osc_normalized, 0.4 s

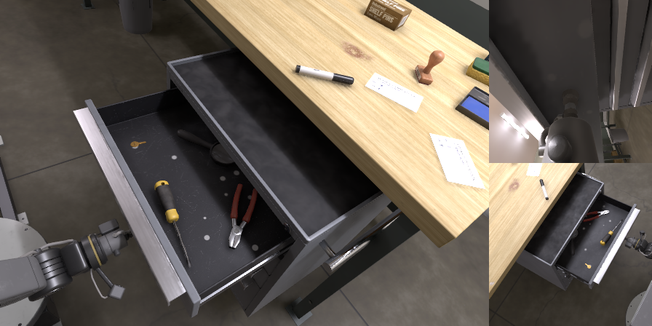R 450 -259 28, 100 0 0, 0 0 -100, 40. Camera 352 -565 651, 47 44 -77, 81 -55 18

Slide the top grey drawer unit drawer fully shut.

[0.456, 0.001, -0.002, 0.000, 0.000, 0.000, -1.00]
